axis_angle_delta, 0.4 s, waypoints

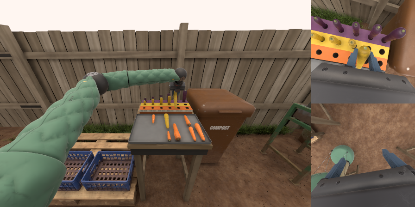R 426 -606 294, 0 0 -100, 0 -100 0, 110. L 968 26 169, 49 10 -87, 20 -98 0, 31. Base. Head 12 27. Camera 149 15 498, 87 19 -46, 21 -98 0

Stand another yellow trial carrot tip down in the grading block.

right position: 0.0 0.0 0.0
left position: 3.2 -2.3 1.8; rotation: 0.20 -0.98 0.00 22.0; gripper: 2.7
base: 0.0 0.0 0.0
